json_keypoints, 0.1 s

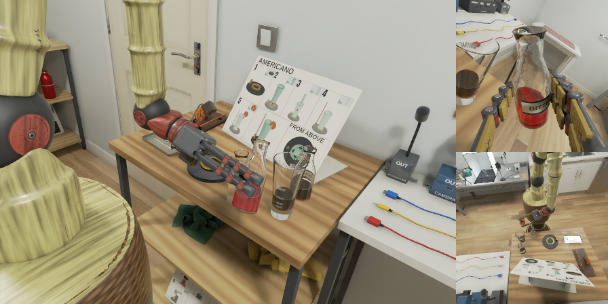R 379 -194 153, 13 -94 -31, -82 -28 51, 54. Base. Camera -89 -466 535, 70 51 -50, 61 -79 6
{"arm": {"points": [363.5, -81.0, 190.2, 409.8, -183.7, 134.6, 349.1, -204.5, 172.3]}, "base": [0.0, 0.0, 0.000]}

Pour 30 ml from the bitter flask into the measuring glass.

{"arm": {"points": [363.5, -80.6, 190.5, 405.9, -184.7, 137.4, 353.1, -202.8, 170.3]}}
